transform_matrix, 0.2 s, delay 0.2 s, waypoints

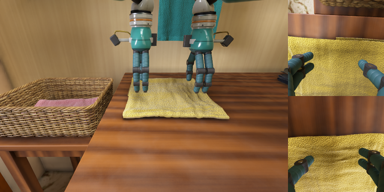R 587 -156 829, 0 -1 -100, -100 0 0, 88, tips 0 -53 146, 12 52 147, -12 52 147. L 584 9 832, 0 0 -100, 100 0 0, 87, tips 0 53 146, 12 -52 147, -12 -51 146. Base. Head 0 24. Camera 190 0 956, 91 0 -41, 0 -100 0
right matrix: 0.004 -1.000 0.003 0.587 -1.000 -0.004 -0.012 -0.156 0.012 -0.003 -1.000 0.829; gripper: 0.088; thumb: 0.000 -0.053 0.146; index: 0.012 0.052 0.147; middle: -0.012 0.052 0.147
left matrix: 0.002 1.000 0.002 0.584 1.000 -0.002 0.000 0.009 0.000 0.002 -1.000 0.832; gripper: 0.087; thumb: 0.000 0.053 0.146; index: 0.012 -0.052 0.147; middle: -0.012 -0.051 0.146
base: 0.000 0.000 0.000
head: 0.002 0.419

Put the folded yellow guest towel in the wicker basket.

right matrix: 0.004 -1.000 0.003 0.588 -1.000 -0.004 0.001 -0.156 -0.001 -0.003 -1.000 0.806
left matrix: -0.001 1.000 0.006 0.585 1.000 0.001 -0.010 0.008 -0.010 0.006 -1.000 0.810; gripper: 0.088; thumb: 0.000 0.052 0.146; index: 0.012 -0.052 0.146; middle: -0.012 -0.051 0.147
